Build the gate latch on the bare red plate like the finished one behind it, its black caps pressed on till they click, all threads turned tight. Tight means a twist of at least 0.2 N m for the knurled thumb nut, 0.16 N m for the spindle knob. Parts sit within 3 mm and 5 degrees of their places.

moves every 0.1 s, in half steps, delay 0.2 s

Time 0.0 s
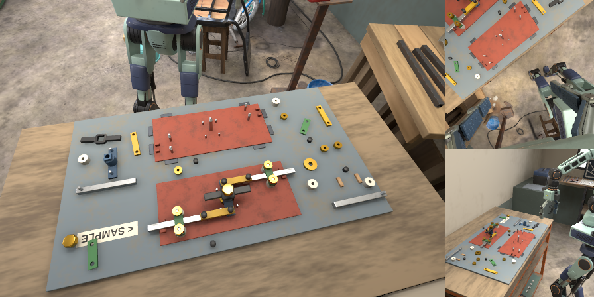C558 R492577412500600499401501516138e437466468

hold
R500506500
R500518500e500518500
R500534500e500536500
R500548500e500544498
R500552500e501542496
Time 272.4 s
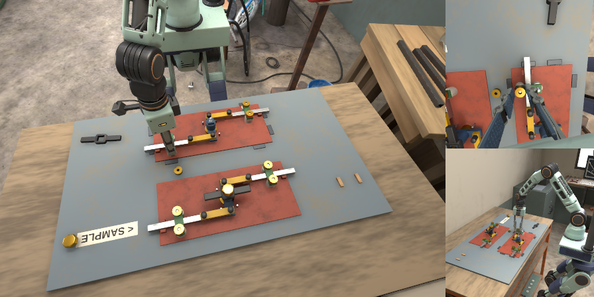C558 R463637335500600499439501580030e476506398

R502500500500382500500
R500500500500382500500
R500500500502380500500
R502500500502380500500
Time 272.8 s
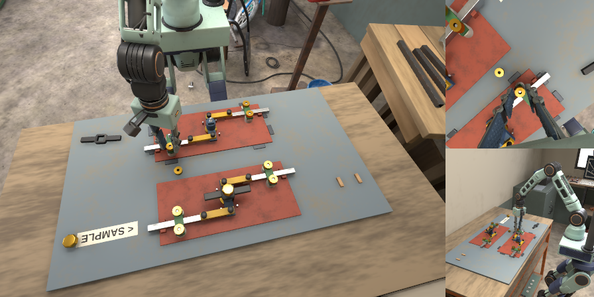C558 R463637335500600499400500503030e468505398

R502500500500382498500
R502500500500380498500
R500500502500380500500
R502500502500380500500
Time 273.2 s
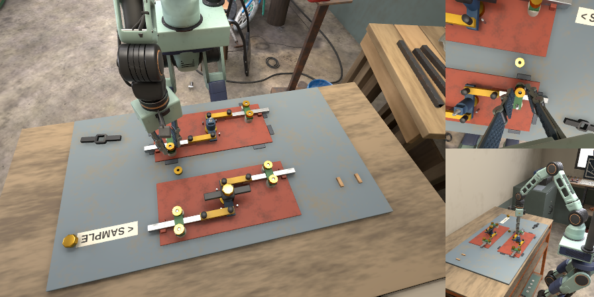C558 R463637335500600499436499423030e460505398

R500500502500380500500
R500500500500380500500
R500500500500380500500
R500502502500380500500
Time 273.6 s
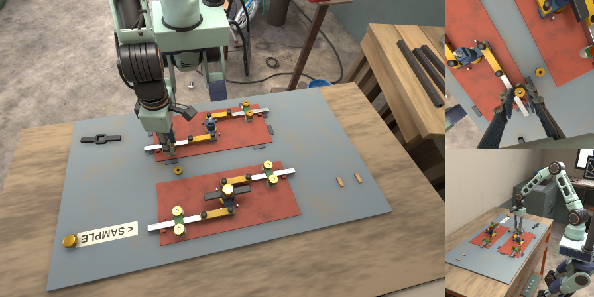C558 R464637335500600499520499402030e452506398

R500502502500380498500e465510501
R500500500500378498500
R500500500500380500500
R498500500500380500500
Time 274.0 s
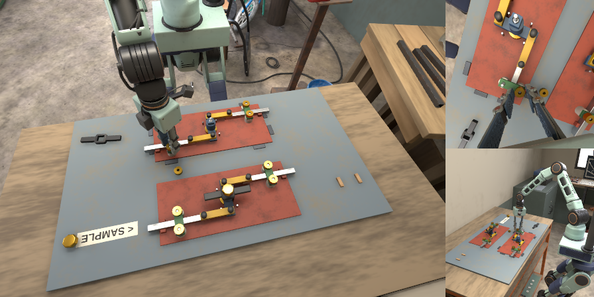C558 R464637335500600499594500465030e444508398

R498500502500388500500e451518498
R500500500500430500500
R500500500500474500500
R502500500500496500500
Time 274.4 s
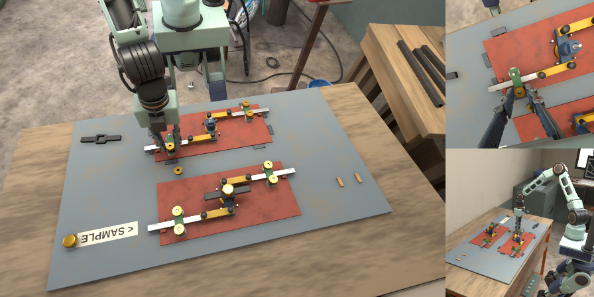C558 R463637336500600499596501527030e435511397

R500500500
R500500500500506500483
R500500500500538500500
R500500500500572500500
